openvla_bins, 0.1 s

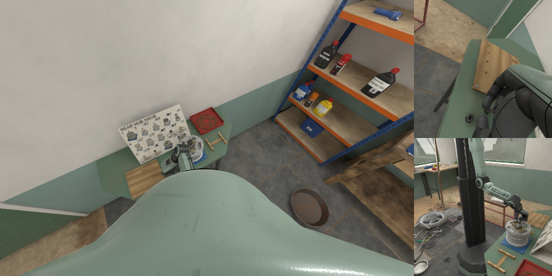R -231 233 982, 9 51 86, -97 25 -5, 5, tips 22 39 129, 24 74 130, 8 52 90, -13 49 79. Base. Head -3 58. Camera 992, 0 -53 -85

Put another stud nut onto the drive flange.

128 130 130 128 128 128 10 128 128 128 128 128 128 128 128 128 128 128 128 128 128 128 128 128
